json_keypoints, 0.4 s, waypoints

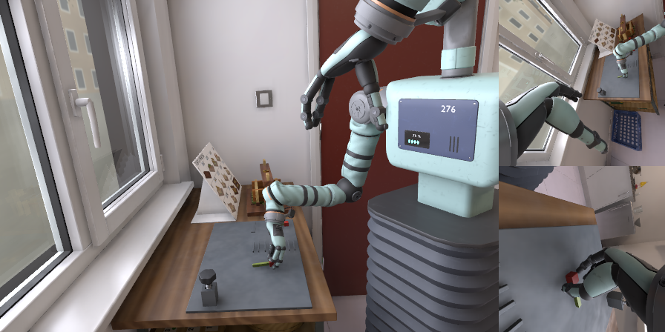R 393 -268 26, 35 -19 -92, 20 97 -13, 16, tips 23 18 105, 18 60 105, 5 32 85. L 479 140 494, 0 0 -100, -34 94 0, 81, tips 13 10 103, 18 -89 104, 3 -90 105. Base. Camera 772 461 557, -40 -88 -27, -90 43 -8
{"right": {"points": [351.4, -245.7, 136.5, 389.6, -285.7, 28.5, 396.7, -251.2, 24.1], "thumb": [22.9, 18.0, 105.0], "index": [17.9, 60.2, 105.2], "middle": [4.6, 32.0, 85.2]}, "left": {"points": [479.3, 139.7, 614.2, 461.9, 187.1, 494.2, 496.2, 92.5, 494.1], "thumb": [12.7, 10.3, 103.3], "index": [17.8, -89.0, 104.3], "middle": [3.4, -89.5, 105.2]}, "base": [0.0, 0.0, 0.000]}

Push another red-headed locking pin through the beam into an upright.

{"right": {"points": [351.3, -244.9, 134.1, 390.3, -284.7, 26.5, 397.1, -252.0, 22.1], "thumb": [22.8, 17.9, 105.0], "index": [17.9, 60.2, 105.0], "middle": [4.6, 26.7, 76.8]}, "left": {"points": [479.6, 139.7, 614.1, 462.2, 187.1, 494.2, 496.5, 92.5, 494.0]}}
